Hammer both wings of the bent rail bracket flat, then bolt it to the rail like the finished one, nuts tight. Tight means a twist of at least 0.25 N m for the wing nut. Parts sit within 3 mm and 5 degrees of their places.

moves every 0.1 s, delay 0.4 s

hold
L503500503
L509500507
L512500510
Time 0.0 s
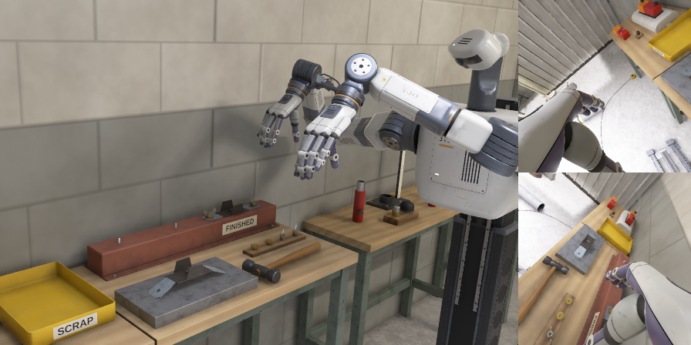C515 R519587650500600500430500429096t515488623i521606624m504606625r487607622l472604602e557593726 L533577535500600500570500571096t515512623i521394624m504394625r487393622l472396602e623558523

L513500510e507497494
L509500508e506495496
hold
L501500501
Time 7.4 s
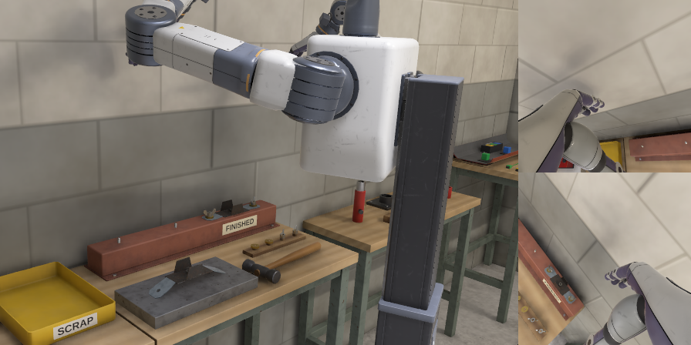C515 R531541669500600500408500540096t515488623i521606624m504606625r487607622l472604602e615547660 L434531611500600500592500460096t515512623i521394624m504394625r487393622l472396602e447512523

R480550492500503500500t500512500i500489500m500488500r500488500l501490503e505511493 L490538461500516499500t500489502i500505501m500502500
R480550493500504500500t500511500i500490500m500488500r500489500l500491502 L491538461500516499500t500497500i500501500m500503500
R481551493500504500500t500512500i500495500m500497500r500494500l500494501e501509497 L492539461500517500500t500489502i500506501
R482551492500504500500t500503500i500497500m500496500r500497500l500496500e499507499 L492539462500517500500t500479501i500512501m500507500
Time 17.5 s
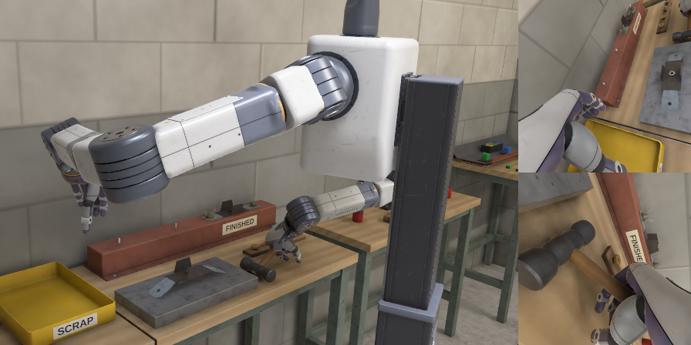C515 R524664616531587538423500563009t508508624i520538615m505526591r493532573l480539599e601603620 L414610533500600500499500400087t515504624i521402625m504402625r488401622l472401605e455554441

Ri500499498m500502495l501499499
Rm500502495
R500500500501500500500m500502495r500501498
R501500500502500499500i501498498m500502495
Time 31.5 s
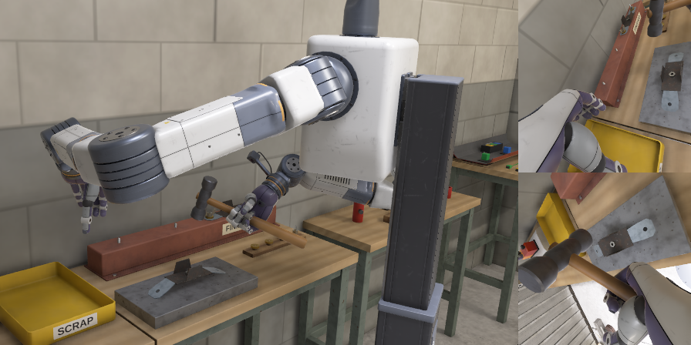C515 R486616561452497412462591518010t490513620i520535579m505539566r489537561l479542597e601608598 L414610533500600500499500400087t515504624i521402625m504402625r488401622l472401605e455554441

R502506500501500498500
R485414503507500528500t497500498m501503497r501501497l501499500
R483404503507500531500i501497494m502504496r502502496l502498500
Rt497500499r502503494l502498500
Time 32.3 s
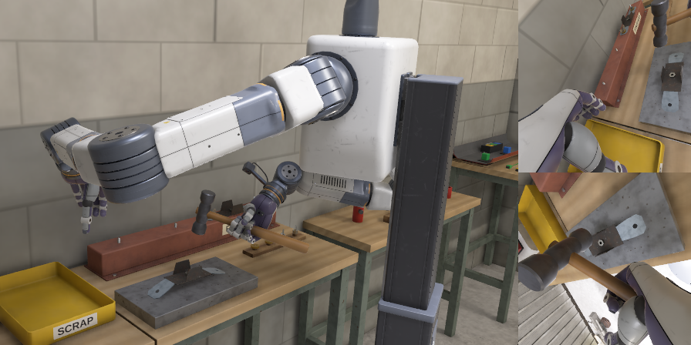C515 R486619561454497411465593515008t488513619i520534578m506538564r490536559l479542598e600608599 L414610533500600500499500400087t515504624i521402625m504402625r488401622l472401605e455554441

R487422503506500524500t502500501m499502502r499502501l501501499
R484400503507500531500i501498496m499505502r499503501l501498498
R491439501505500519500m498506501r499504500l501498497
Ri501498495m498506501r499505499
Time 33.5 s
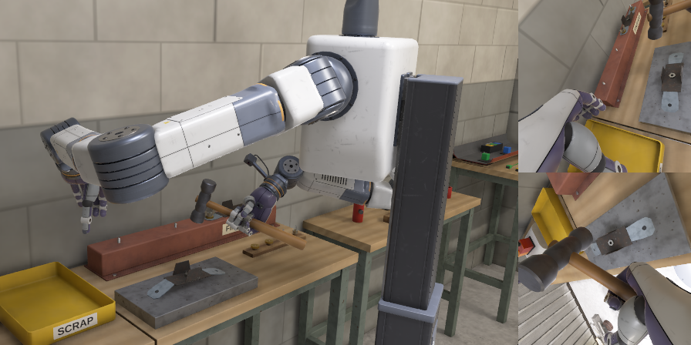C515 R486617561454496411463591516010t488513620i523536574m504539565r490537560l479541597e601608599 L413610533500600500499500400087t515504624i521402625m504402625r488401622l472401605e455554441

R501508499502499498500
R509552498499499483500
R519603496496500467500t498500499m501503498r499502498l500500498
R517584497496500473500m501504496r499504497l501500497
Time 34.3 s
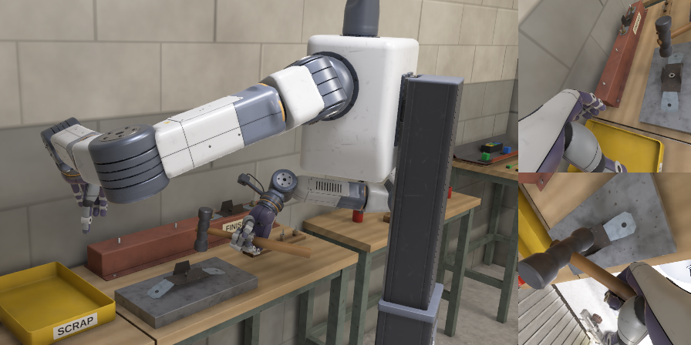C515 R489638560457504410484598511010t488513620i523536574m505538565r490536560l479541598e597610600 L414610533500600500499500400087t515504624i521402625m504402625r488401622l472401605e455554441

R507537499499500490500t502500500m499502501r500501500l500500502
R516595497495500470500m498503501r499502500l499502503
R518598497495501469500m498505500r499504498
R502506500501501498500m498506501r499505499l500501501
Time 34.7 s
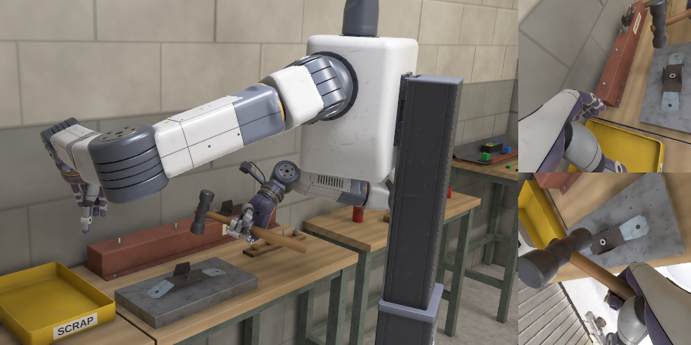C515 R486620560457499410465592516009t487513619i524536573m507538563r490536558l479541595e598609601 L414610533500600500499500400087t515504624i521402625m504402625r488401622l472401605e455554441

R485415503507500527500i501498496m499507502l501498499
R483399503507499531500m500507503r500505500l502495496
R492443501505500518500i502497494m501507502l502494495
R499486500t498500500m502502498r500502498l501498498
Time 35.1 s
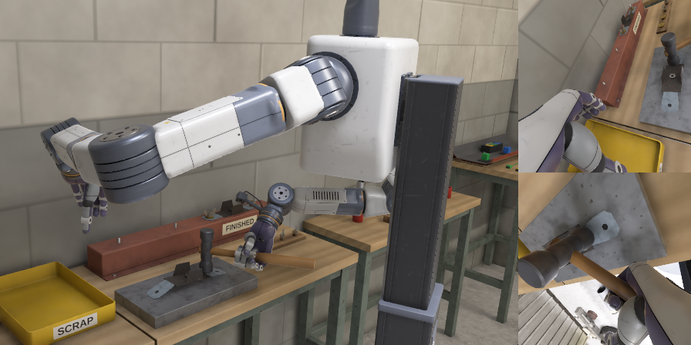C515 R490646559457504410492599509009t488513619i525536571m505538564r490536559l478543599e597610600 L414611533500600500499500400087t515504624i521402625m504402625r488401622l472401605e455554441

Rm502503496r500503496
R500498500m502503495
Rr501504497l500502502
Rm500505500
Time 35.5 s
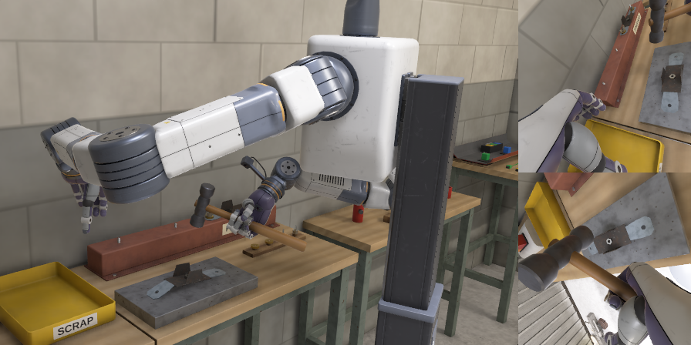C515 R486619560457499410464592516010t489513619i525537572m505539566r490537560l479541597e599609601 L414610533500600500499500400087t515504624i521402625m504402625r488401622l472401605e455554441

R499498498m498507502r500505500l500503502
R493498492502500501500
R485498484503500501500
R477498474505500501500m500502501r499501500l501497498e472510492
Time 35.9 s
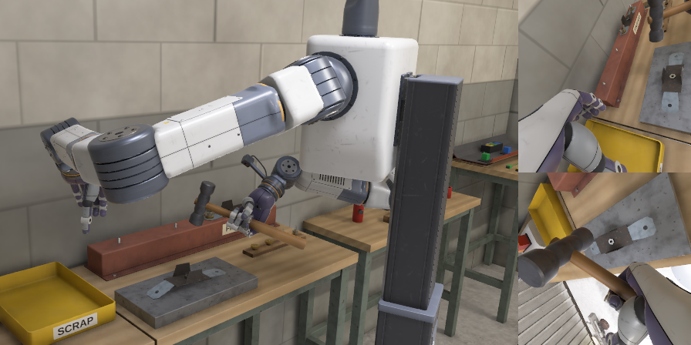C515 R486618560456498410463592516010t487513619i526537571m507538562r491536557l479542598e599609601 L414610533500600500499500400087t515504624i521402625m504402625r488401622l472401605e455554441

R471497468506500501500m500503501r498502500l502495496e463510501
R469497466506500501500m500504501r497504500l503493495e457509509
R470498467505500501500m499506500l504495495e454507511
R472498469505500501500m499506501r499505500l502497498e455505510
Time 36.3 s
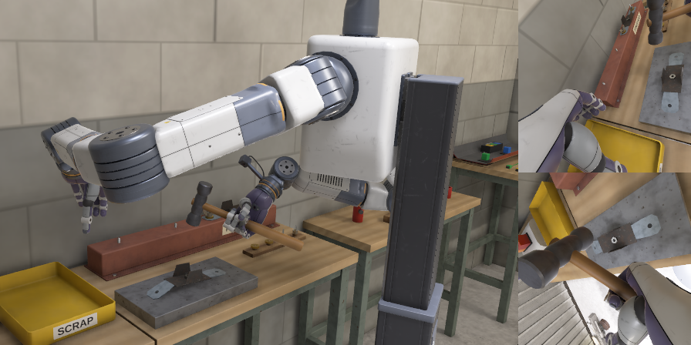C515 R483618558456498410463592516010t487513619i526537571m506539563r491537559l478544599e596610598 L414610533500600500499500400087t515504624i521402625m504402625r488401622l472401605e455554441

R476497473505501501500m499507502r500505500l500500501e460503506
R486497484r501505500l499503504e475501503
R498510493502500497500e489499508
R511558498499500481500e496498514
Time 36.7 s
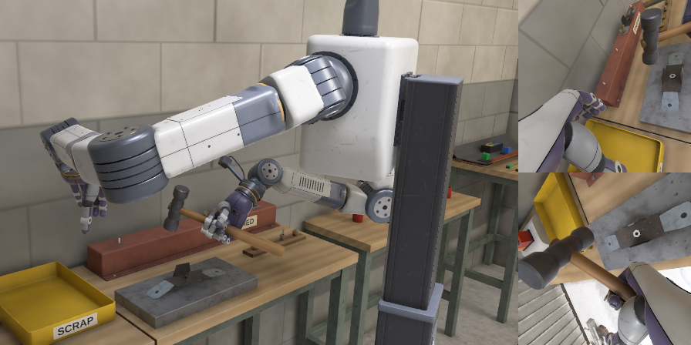C515 R469618543457503410463590521010t487513619i526537571m505538564r489536560l481538594e575614602 L413611533500600500499500400087t515504624i521402625m504402625r488401622l472401605e455554441

R521607498496500466500e495499507
R516576500497500476500
R496475502502500508500
R483404505507500530500m501503496r500502496l501497497e500499506
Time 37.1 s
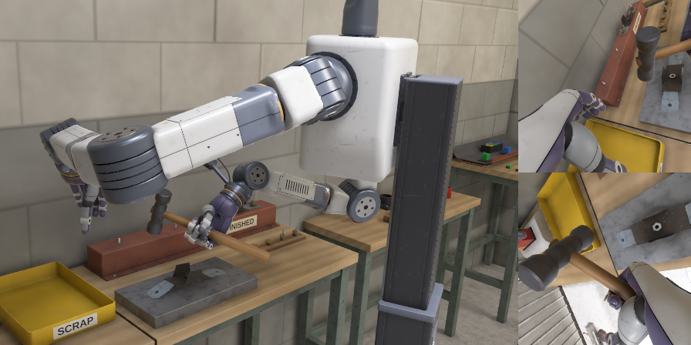C515 R463619537456506410465590523010t487513619i526537571m505539566r490536561l479542598e568615604 L413611533501600500499500400087t515504624i521402625m504402625r488401622l472401605e455554441

R484411503506500528500m502502494r500503494l501497496e496499504
R495467502504500512500m502502493r500502494l501498496
R508542499499500488500i501499495
R517594496495501470500m500505499r499504499e502501496
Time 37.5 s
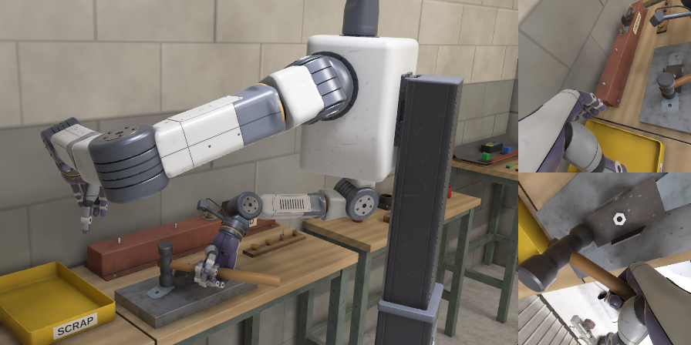C515 R468641536458512410486597519011t487513619i526538572m505539567r490536561l479542599e568614606 L413611533500600500499500400087t515504624i521402625m504402625r488401622l472401605e455554441

R519595497495501470500m498507503r498506502l499502502
R502508500501500498500
R485419504507500526500m499503502r500503501l500501502
R482401505507500531500i501498495m500505501r501504500l501499502
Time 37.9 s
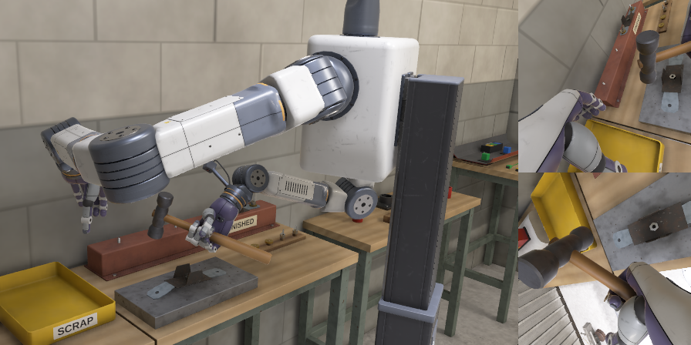C515 R464625537457508410470592523009t487513619i526536569m507537561r491535556l480540595e567614607 L414610533500600500499500400087t515504624i521402625m504402625r488401622l472401605e455554441

R489441503504500519500m500506500r501505499l502497501
R503514499500500497500m500506501e501500503
R514576497496500477500i501498496m499507502l502496498e502500501
R521610497495500466500r499505499l501496497e497501496
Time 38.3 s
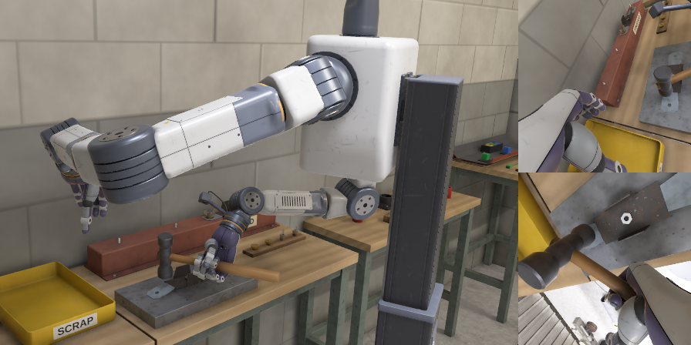C515 R466634537457510410479595521011t487513619i526538570m505538564r490536560l478542597e568614607 L414611533500600500499500400087t515504624i521402625m504402625r488401622l472401605e455554441

R510545499499500486500l501498496e499500498
R491448502504500517500e502499503
R482400506507500531500m501503497r500503497l499501500e501499506
R485421503505500525500m501503494r499503496l498503502e496500502
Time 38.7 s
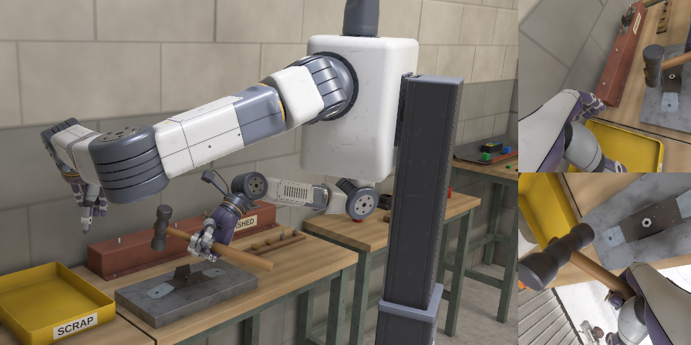C515 R466633537457510410477595521010t487513619i526538568m506538565r491536560l480541599e568614607 L414610533500600500499500400087t515504624i521402625m504402625r488401622l472401605e455554441

R498481500503500507500m501502494r499503495l497504504e499500500
R510553497498500484500i501498496r498504497l498503503e504500498
R519601496495501468500m499505499l500501502e499501495
R517582498497501474500i501499496m499506502r499505501l502498499e498501496
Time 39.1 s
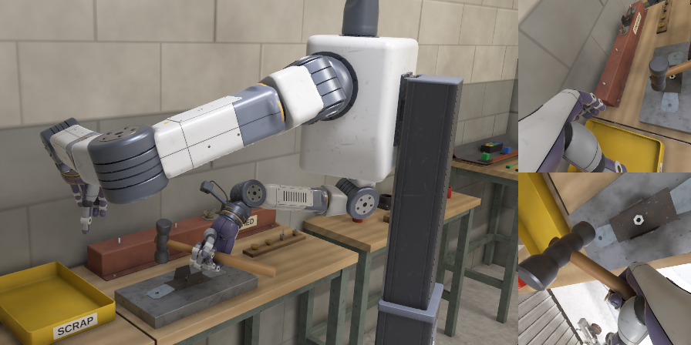C515 R465628537457508410471593522011t487513619i526538569m505539566r491536560l480540596e568614608 L413611533500600500499500400087t515504624i521402625m504402625r488401622l472401605e455554441

R498486501502500505500
R483408505507500530500m500504503r501503502l503495495
R482404504506500530500i501498495m500505503r501504501l503494494
R493450502504500516500m499507502r501505499l503494493
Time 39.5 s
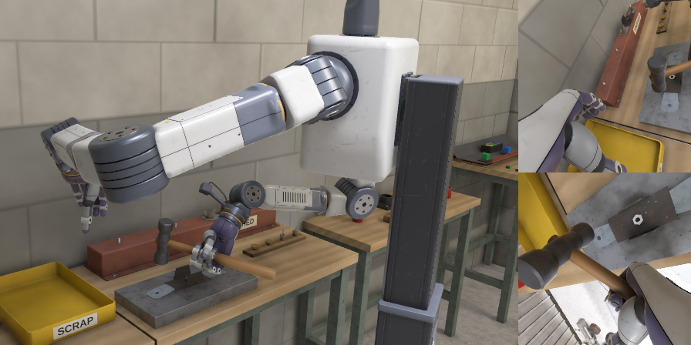C515 R467642536458512410485597519010t487513619i527537567m506538561r490536557l477545600e567614607 L414610533500600500499500400087t515504624i521402625m504402625r488401622l472401605e455554441

R499490500m499507502r501505499l502495495
Rr500505499l500498499
Rr499504498l499502504
hold
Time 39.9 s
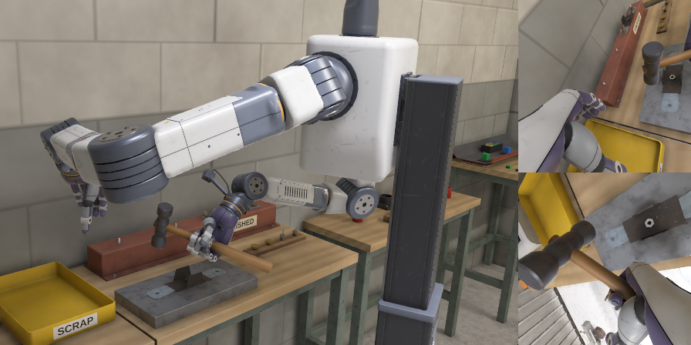C515 R464623537456506410466591523010t487513619i527538567m506538564r490536560l479541596e568614608 L414610533500600500499500400087t515504624i521402625m504402625r488401622l472401605e455554441

hold
R501496499498498502500
R500494499493495503500
R499492500489494505500
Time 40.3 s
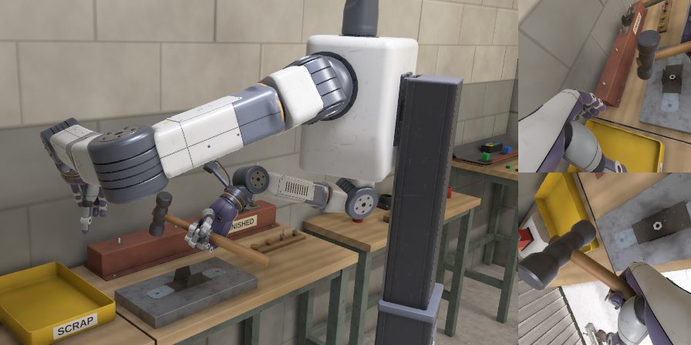C515 R463621537456506410464590523011t487513619i527539567m505539566r491536560l480538594e568614608 L413611533501600500499500400087t515504624i521402625m504402625r488401622l472401605e455554441

R499491501489494505500
R499493500493496504500
R501505500497498499500e496497509
R509550498498499484500
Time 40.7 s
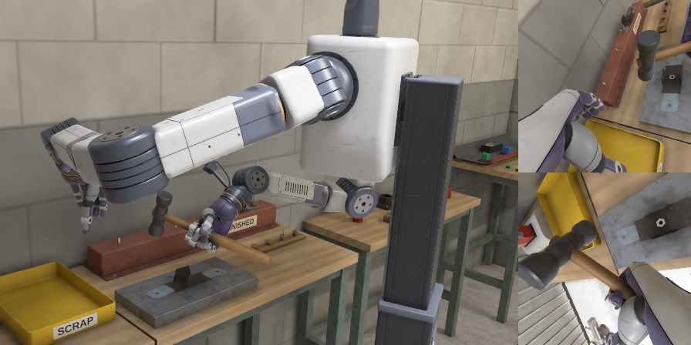C515 R463619537459500409461591517011t487513619i527539567m505539566r491536560l479541597e567614610 L414610533500600500499500400087t515504624i521402625m504402625r488401622l472401605e455554441

R518599497496500468500
R518590497497500471500
R501498500502500501500
R484410503507500529500m500502498r499502498l500501500e499497511
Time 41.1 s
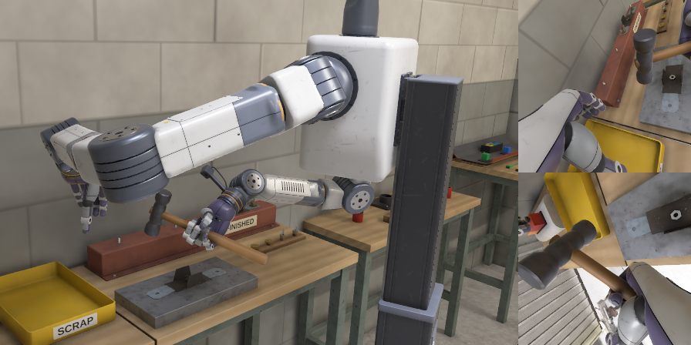C515 R463618537464486408458591503011t487513619i527539567m505539566r491536560l479541597e566612615 L414610533500600500499500400087t515504624i521402625m504402625r488401622l472401605e455554441

R482399503507500533500m501503495r499504497
R492444501505500518500m501502494
Rr499504498
R500497500501500502500m500504498r499505500
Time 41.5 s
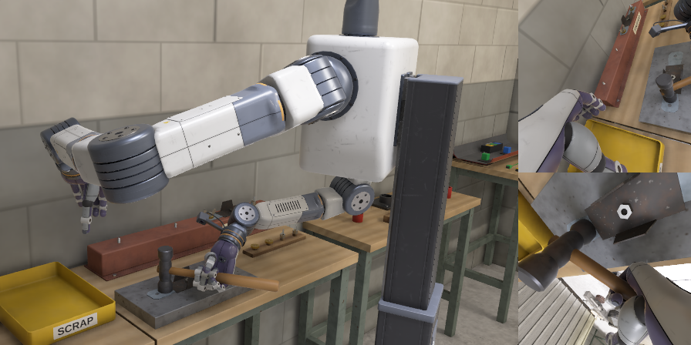C515 R468643536461492408484599498011t487513619i526539567m505539566r491535560l479541597e567613613 L413611533500600500499500400087t515504624i521402625m504402625r488401622l472401605e455554441

Rm500506501r499506501l501499499
Rm499507503r499506502l501498499
hold
R502500502503499501500m499503501r500502499l501499500
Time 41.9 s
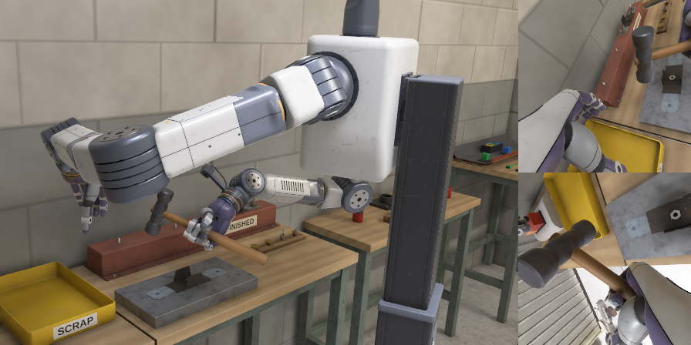C515 R463617537464487407458590504010t487513619i527538566m506537562r490536558l479542598e566612616 L414610533500600500499500400087t515504624i521402625m504402625r488401622l472401605e455554441

R508502511508497500500m500504499r501503497
R514504521513494500500r501504496l501499500
R519505529517492500500r501504496
R522506532519491500500m500505499r500504497l501499499
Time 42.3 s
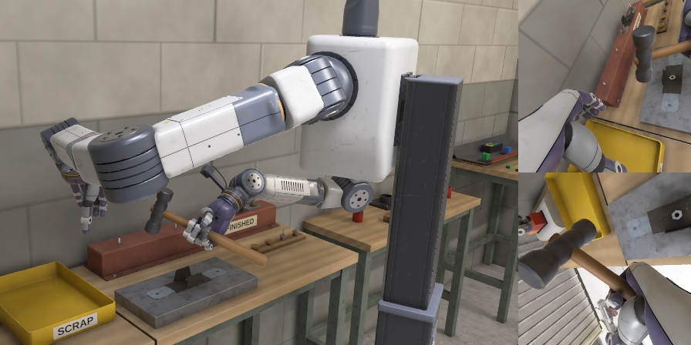C515 R463617537465487407457590504011t487513619i527539567m505539565r490536560l478542597e566612616 L414610533500600500499500400087t515504624i521402625m504402625r488401622l472401605e455554441

R523506532520491500500m499506500r499505499
R523506532520491500500
R522506531519491501500e502481532
R523507531520490500500
